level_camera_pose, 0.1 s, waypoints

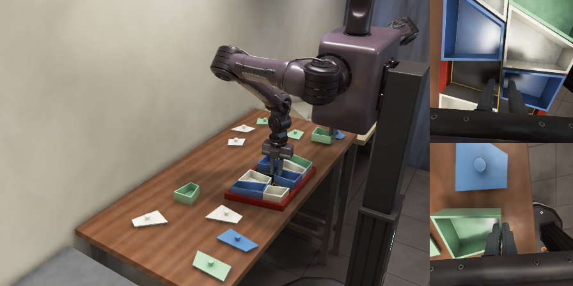R 526 845 1667, 0 100 0, 77 0 -64, 3. L 227 833 1350, 0 100 0, 91 0 -42, 20. Base. Camera 1739, 0 46 89, 100 1 0
R632711667500600500577500436003 L557708587500600500591500458020 B500500500

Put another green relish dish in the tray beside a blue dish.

R631707666500600500577500437000 L557705587500600500591500458020
